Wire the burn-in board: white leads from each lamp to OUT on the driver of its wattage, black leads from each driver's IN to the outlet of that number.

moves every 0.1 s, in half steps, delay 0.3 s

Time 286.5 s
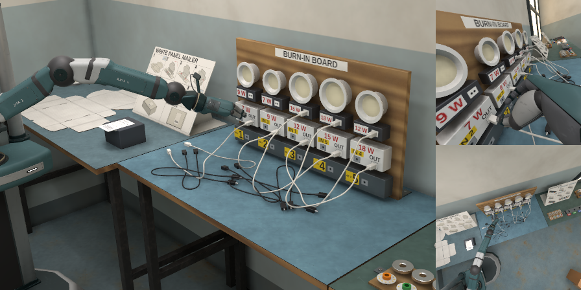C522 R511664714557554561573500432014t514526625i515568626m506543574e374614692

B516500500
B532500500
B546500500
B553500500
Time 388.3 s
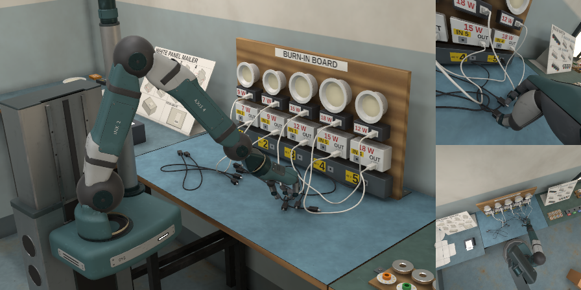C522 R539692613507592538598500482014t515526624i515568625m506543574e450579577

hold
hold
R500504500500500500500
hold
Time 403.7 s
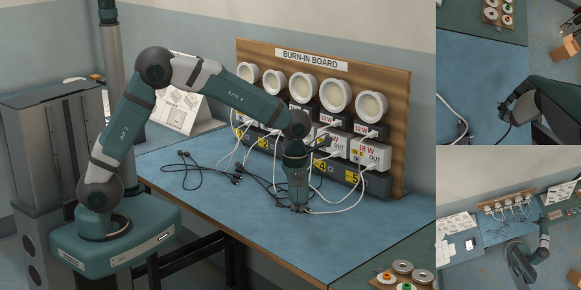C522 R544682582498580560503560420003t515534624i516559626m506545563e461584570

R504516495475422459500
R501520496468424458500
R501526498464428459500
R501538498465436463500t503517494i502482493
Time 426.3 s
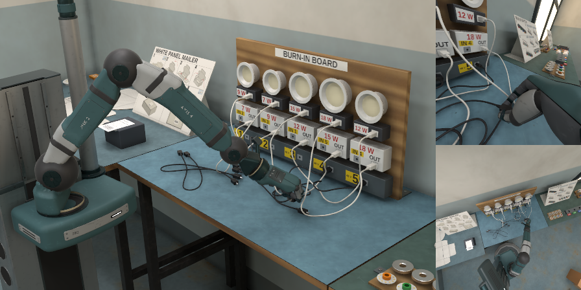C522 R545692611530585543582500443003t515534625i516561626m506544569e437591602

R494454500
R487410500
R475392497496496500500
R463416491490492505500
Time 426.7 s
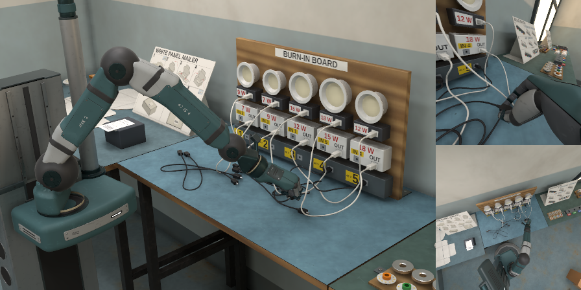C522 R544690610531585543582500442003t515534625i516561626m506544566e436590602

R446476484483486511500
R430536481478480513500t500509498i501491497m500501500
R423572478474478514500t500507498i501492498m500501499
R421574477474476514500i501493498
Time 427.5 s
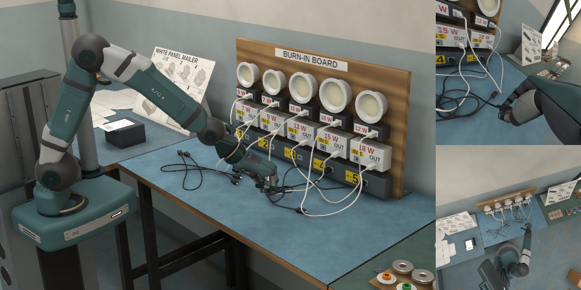C522 R524683604516595529591498458004t515534625i515561626m506545565e419580601

R494538476488490504500
R498526478481478506500
R499512480472466507500
R498506482466458506500
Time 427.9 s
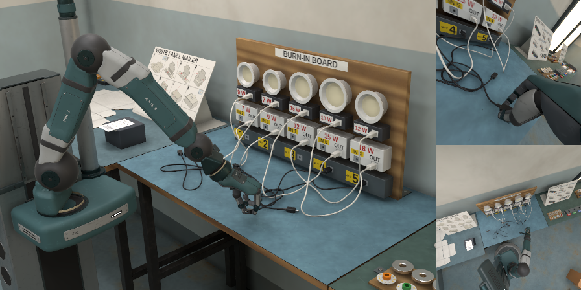C522 R513695599507598519594500467004t515534625i515561626m506544567e420581600

R497502484464454504500
R495502485467458503500t500508498i501492498
R495502490478472502500t500509497i502491497m500500499
Rt500510497i502489497m500500498
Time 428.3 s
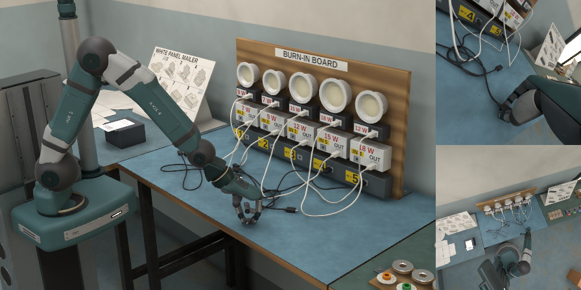C522 R513699594501600502599499488004t515534625i516560626m506544567e423582599

Rt500511497i502488496m500500497
Ri501487496
Rt500509498i501490497
Rt500503499i501497499m500500501
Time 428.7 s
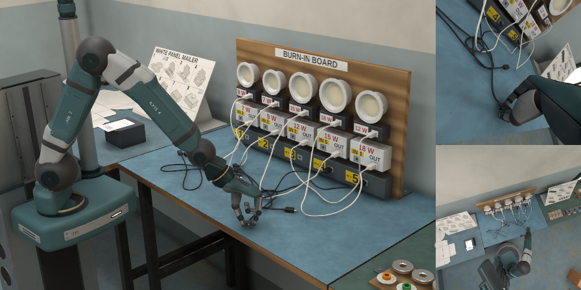C522 R512699592501599486600500509003t516534625i516561626m506544566e423582599

Rt500499500i501502500
Rt500497500i500504500
Rt500495500i500505500
Rt499492500i499509500m500500502
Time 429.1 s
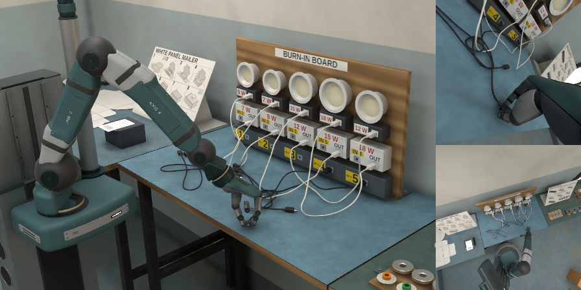C522 R512699592501599486600500509004t516534625i516560626m507544564e423582599

Rt499492499
Rt499493499i499507499m500498505
Rm500498505
Rt500501500i499503500m500499504
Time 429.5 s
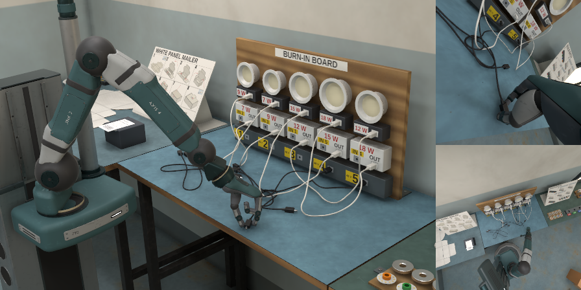C522 R512699592501599486600500509010t516529625i516565626m507544565e423582599

Ri499501500m500501504
Rt501512498i501491498m500501502
Rt502523493i503478494m500501498
Rt502522493i503479494m500500497
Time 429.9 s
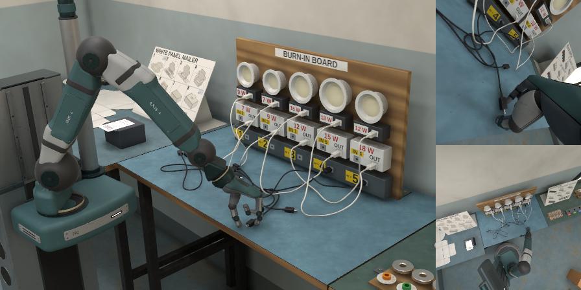C522 R512699592501599486600500509019t515523624i515571625m507543571e423582599

R500500500t501513496i502488497m500500497
Rt500500501i500500501m500500497
Rt499483505i498514504m500500502
Ri498513504m499501504
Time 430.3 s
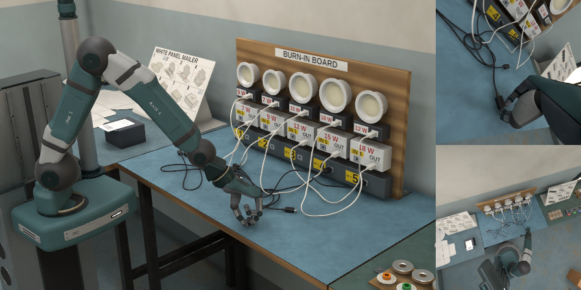C522 R512699592501599486600500509000t516540620i517556621m507544570e423582599

R500498500
R500484500m500500502
R500470500i500502500m500500502
R499456504
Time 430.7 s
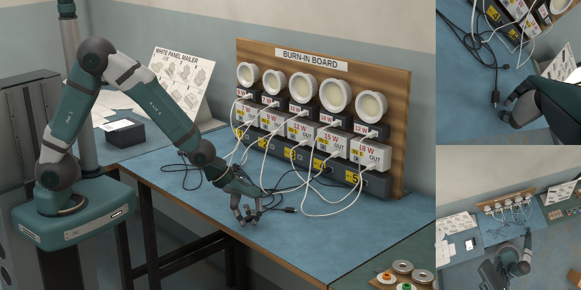C522 R512699592501599486600500509003t516534623i516562624m507543570e423582599

R499450508500498500500m500500501
R500446511
R499448508500498500500
R500466506
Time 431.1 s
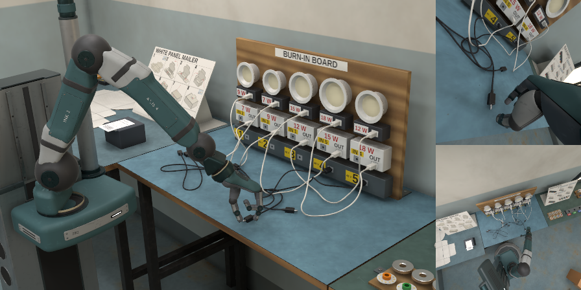C522 R512695592501599486600500509015t516526624i515568625m506544574e419581599

R499486502
hold
hold
hold
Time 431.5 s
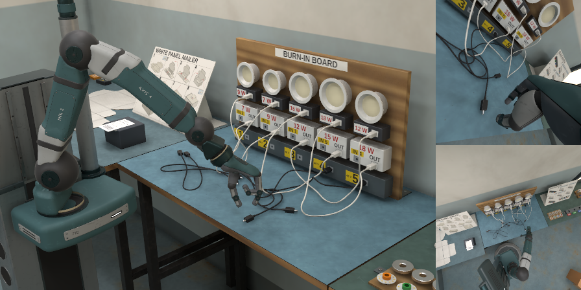C522 R512684594502599486599500510015t516526624i516568625m506544574e413578600

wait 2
R496502499517524494500
R491504495535548487500
R488504493542558484500
R488506493545558483500
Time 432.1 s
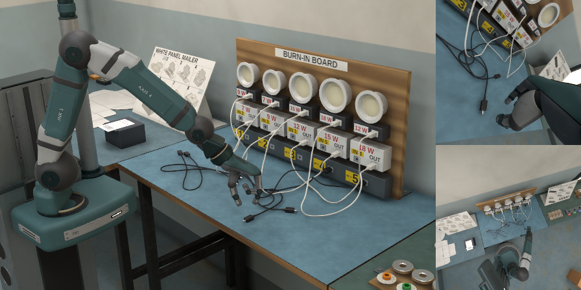C522 R512684594501599486599500510015t516526624i516568625m506544574e412578600

R486506493547558483500
R486508493547558481500
R485508494549556482500
R485508494547550481500
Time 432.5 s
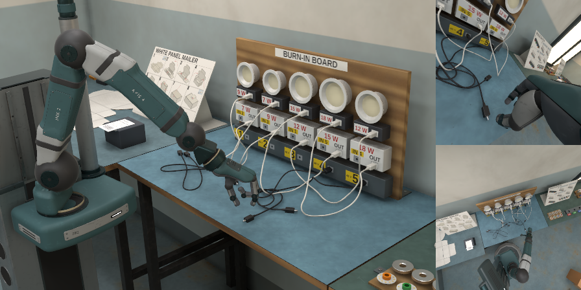C522 R510685594511599512596493472015t516526624i516568625m506544574e410577600

R489506496530532488500
hold
R501500498
hold
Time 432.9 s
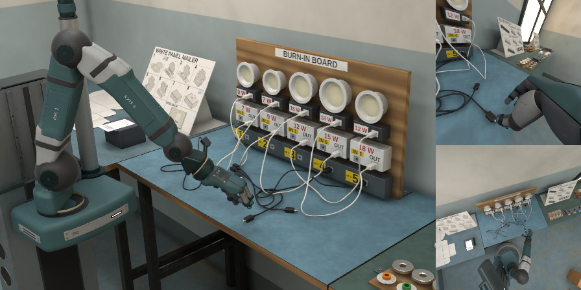C522 R508686594532588536577498436015t516526624i516568625m506544574e408577599

R501500498500500500500
R500500500
hold
hold
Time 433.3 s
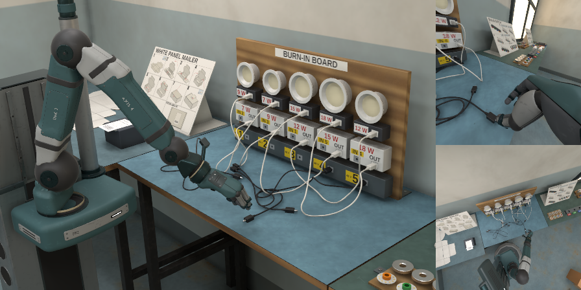C522 R508686594536585538573500432015t516526624i516568625m506544574e408577599

R511522510503500497500
R521542523507500494500
R523552525507500492500
R518546521507500494500
R510538512
R508534507
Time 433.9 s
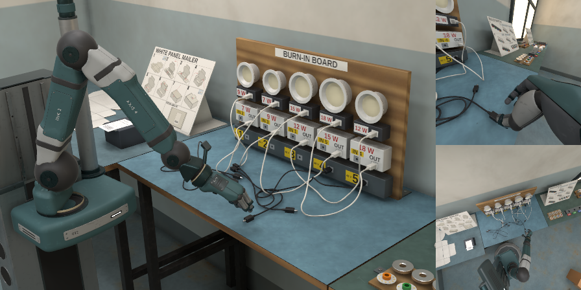C522 R510690596538583540573500432015t516526624i516568625m506544574e414578599

R503520503
hold
Rt499501500
R500502500t499505499i500495499m500500499
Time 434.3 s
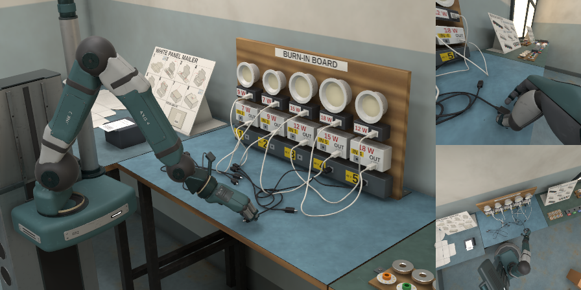C522 R512698599540581542573500432015t516526624i516568625m506544574e423583599

Rt500510498i501491498m500500497
Rt500511497i501490497
Rt498496501i499504501m500500501
Rt498492502i499507502
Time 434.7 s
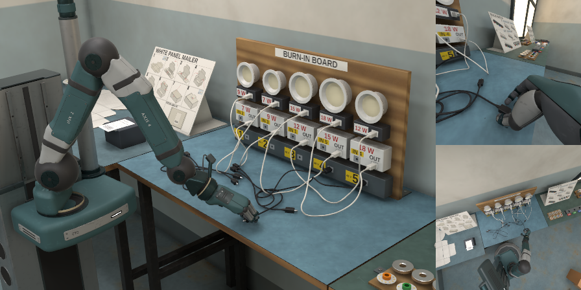C522 R513699599540581543573500432014t516527624i516567625m506544574e424583599

Rt498490502i499508502
Rt498492501
Rt498493501
hold
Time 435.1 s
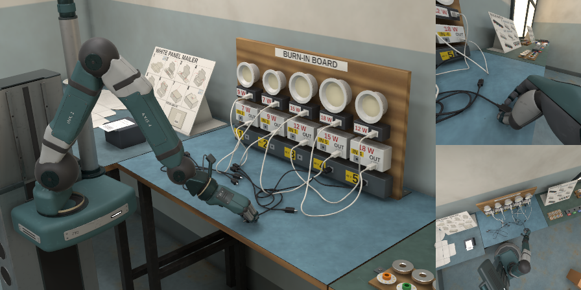C522 R513699599540581543573500432011t516529624i515566625m506544574e424583599

Rt499503500i500496500
Rt499505500i500494500
Rt499506500i500494500
Rt499506500i500494500
Rt499506500i500493500
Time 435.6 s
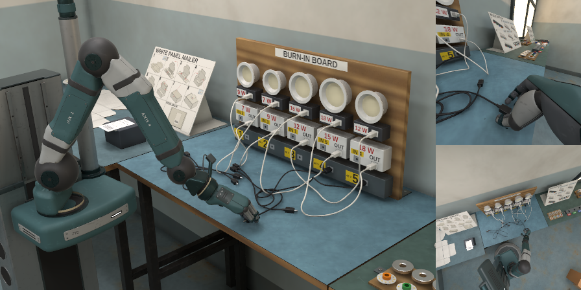C522 R513699599540581543573500432016t516525625i515569626m506544574e424583599

Rt499506499i501493499
Rt499506499i501492499
Rt499504499i501495499
Rt499508497i501491497m500500498
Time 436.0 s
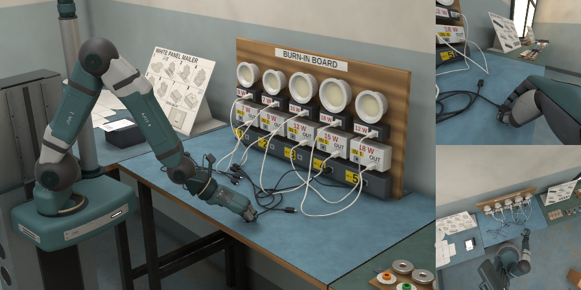C522 R513699599540581543573500432007t516531625i515562626m506544574e424583599

Rt500513496i502487496m500500497
R498500499t500514495i502487495m500500497
R491486495t500514496m500500497
R485468488500502500500t500511497i502489496m500500497
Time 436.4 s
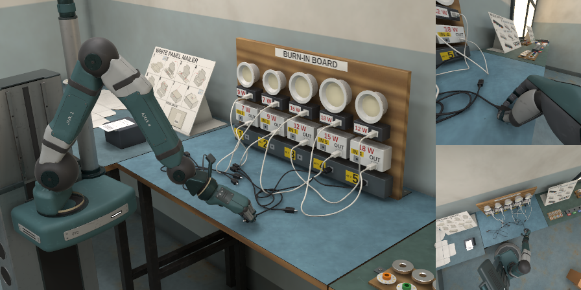C522 R513699599540581543573500432005t516532625i516559626m506544574e424583599

R480456484500504500500t500507498i501493498m500500497
R481460487500504500500t501506498i501494498m500500497
R488474491m500500497
hold
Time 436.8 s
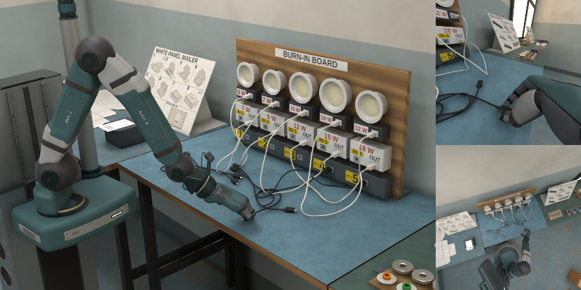C522 R511696598540581542572500431004t515533624i516558626m506544570e420581599

hold
hold
R542478518482478513500
R586462534466454524500
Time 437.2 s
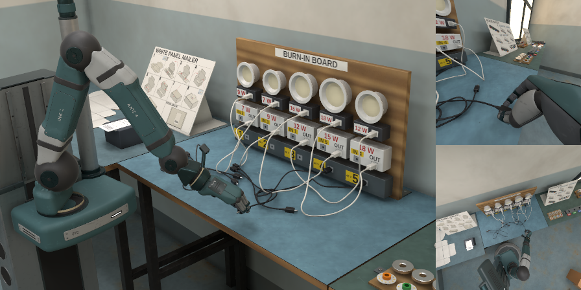C522 R509691596541581541571500430004t516532624i516559626m507544566e414578599

R606470542460446528500
R597498538465450525500t501508498i501493498
R566532518477468515500t501509498i501492498m500500499
R532558499t501510498i501491497m500500498
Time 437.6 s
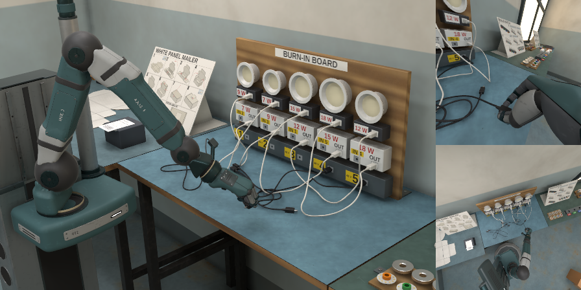C522 R516687599528589536581498441004t516532624i516559626m507544566e416579600

R510558485496498499500t502511497i502489496
R504546478494496500500t501507499i501492498
R501526479482480504500t501506499i501494499
R499510485471464509500m500500501
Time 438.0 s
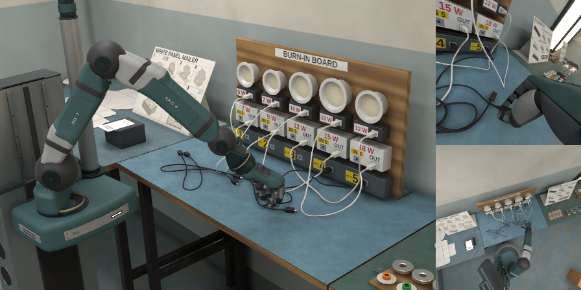C522 R530693603510596525593500462004t516533624i516559626m507544565e429586600

R499502487465456508500i501494498m500500502
R499502487464454506500
R498502489464454504500
R497502490467458503500t500507498i501493498
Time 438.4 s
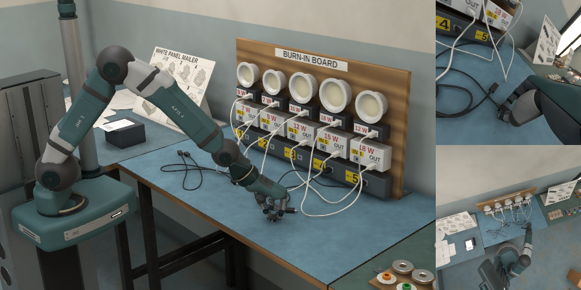C522 R530699599504599514597499475004t517532625i516559626m507544564e434589599

R498502493478472501500t499508498i501492498
Rt499509497i501490497m500500499
Rt500510497i502489497m500500498
Rt500511497i502488496
